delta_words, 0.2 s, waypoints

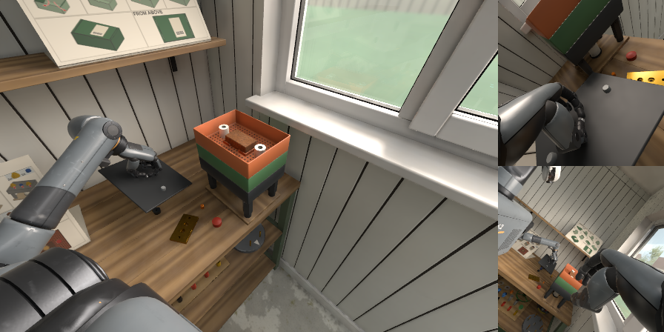R 333 173 83, -44 82 37, -63 -58 52, 24, tips 16 26 124, 25 67 124, 6 67 125, -13 40 66. L -342 486 490, -16 99 -2, -80 -14 -58, 0, tips 16 -35 108, 24 -52 110, 6 -45 64, -14 -43 57. Base. Head 30 42. Camera 613, 0 67 74, 100 0 0

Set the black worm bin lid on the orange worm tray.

R right 1 near 1 close 1t500499500i500501500m500500500r500500500 L right 22 near 20 cw 13 tipright 1t502491496i499510493m500500500r500501501 B500500500
